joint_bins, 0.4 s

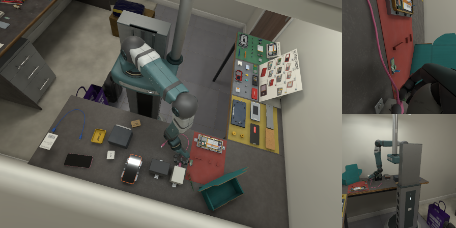R joints -51 81 107 -59 -56, 383 371 38, 65 1 -76, -5 100 -3, 4, tips 18 33 106, 19 60 108, 6 44 72. Torso joints 869. Base. Camera 591 208 1102, -45 2 -89, -22 97 14

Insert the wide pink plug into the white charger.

129 127 128 129 128 0 128 130 128 128 127 128 128 128 124 128 128 128 128
